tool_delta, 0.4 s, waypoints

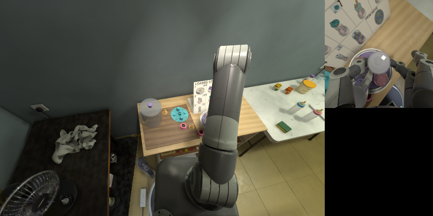R 462 868 561, 33 88 33, 75 -3 -66, 51, tips 0 -39 175, 30 96 176, 0 36 178, -30 94 176. Camera 1035, 0 82 57, 100 0 0

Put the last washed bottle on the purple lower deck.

R500500501500500500505t500497500i500500500m500503500r500500500
